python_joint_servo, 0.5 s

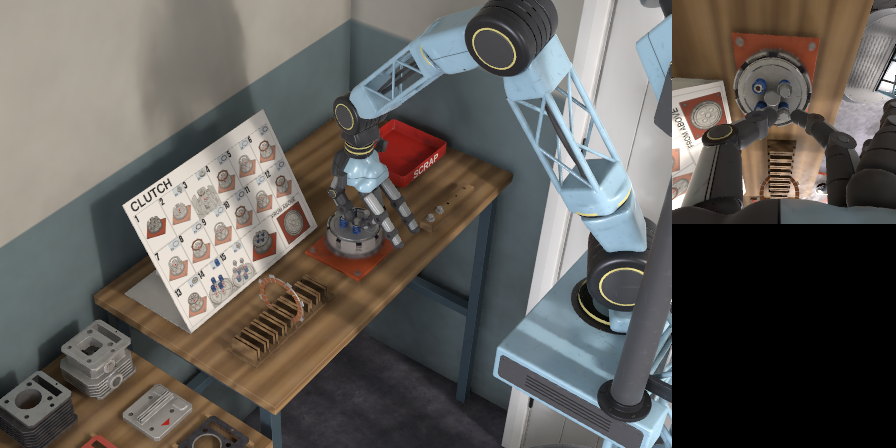R joints -27 27 -27 116 18 41 167, 632 48 110, 0 0 -100, -100 -4 0, 17, tips 0 -21 175, 30 125 157, 0 19 178, -30 125 157. Torso joints 487. Base. Camera -359 1367 1486, 47 -60 -65, -78 -63 1
arm.servo_j([-0.465, 0.465, -0.464, 2.021, 0.308, 0.724, 2.916])
arm.gripper.move(0.017)
arm.move_thumb(0.000, -0.021, 0.175)
arm.move_index(0.030, 0.125, 0.157)
arm.move_middle(0.000, 0.019, 0.178)
arm.move_ring(-0.030, 0.125, 0.157)
torso.move(0.487)
base.move(0.000, 0.000, 0.000)

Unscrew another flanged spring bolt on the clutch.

arm.servo_j([-0.484, 0.471, -0.486, 2.019, 0.324, 0.726, 2.904])
arm.gripper.move(0.010)
arm.move_thumb(0.000, -0.017, 0.175)
arm.move_index(0.030, 0.125, 0.156)
arm.move_middle(0.000, 0.015, 0.178)
arm.move_ring(-0.030, 0.124, 0.157)
